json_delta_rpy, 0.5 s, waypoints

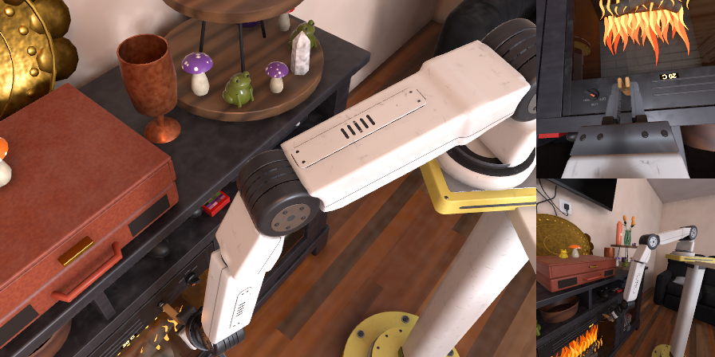R 571 43 599, 43 -43 -79, 71 71 0, 13. Camera 439 424 1518, -5 -62 -78, -100 8 0

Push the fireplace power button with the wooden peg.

{"arm": {"position": {"x": -57.3, "y": -37.4, "z": 143.0}, "rotation": {"roll": 2.1, "pitch": 0.7, "yaw": 30.9}, "grip": 0.00}}
